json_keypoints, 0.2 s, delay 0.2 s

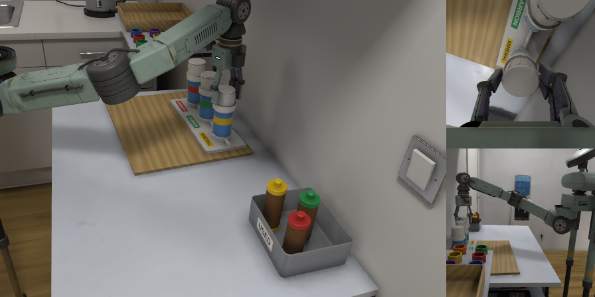R 821 -73 166, 0 0 -100, 90 44 0, 68. Base. Camera 432 -1060 652, 32 79 -53, 94 -33 8
{"arm": {"points": [821.6, -73.0, 285.9, 781.7, -91.9, 165.9, 861.2, -53.3, 165.9]}, "base": [0.0, 0.0, 0.000]}

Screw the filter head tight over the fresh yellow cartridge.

{"arm": {"points": [821.8, -72.5, 286.2, 791.2, -87.6, 166.2, 852.2, -56.7, 166.2]}, "base": [0.0, -0.1, 0.000]}
